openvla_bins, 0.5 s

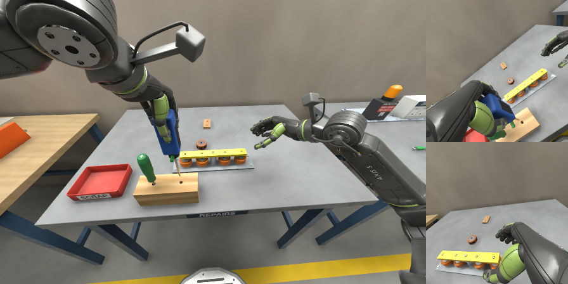R 147 -16 486, -74 46 49, 9 -65 75, 73, tips 15 3 124, 21 90 125, 4 91 125, -12 91 122, -28 92 108. L -100 -27 332, 6 77 63, 1 63 -78, 36, tips 16 -21 124, 22 -73 126, 5 -73 125, -13 -71 121, -27 -69 109. Base. Head -4 41. Camera 461, 0 -76 -65

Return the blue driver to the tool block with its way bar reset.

129 129 128 128 128 128 194 128 128 128 128 128 128 128 128 128 128 128 128 128 128 128 129 141 130 128 128 128 55 128 128 128 128 128 128 128 128 128 128 128 128 128 128 128 128 128 128 128 128
